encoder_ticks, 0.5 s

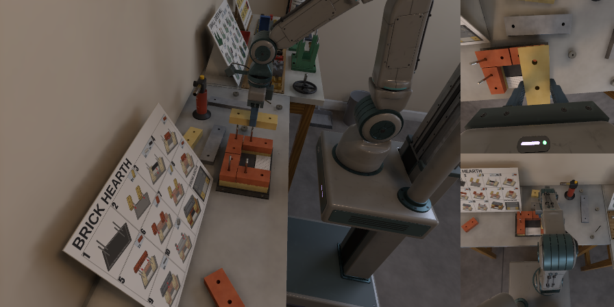R joints -3 5 -2 127 0 47 0, 417 5 157, 0 0 -100, 1 -100 0, 49. Torso joints 513. Base. Camera 397 753 683, 8 -73 -68, -98 -17 6
2013,2110,2022,3493,2052,2588,2048,49,513,0,0,2048

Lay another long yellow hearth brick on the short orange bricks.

2015,2119,2021,3507,2054,2566,2045,38,513,0,0,2048
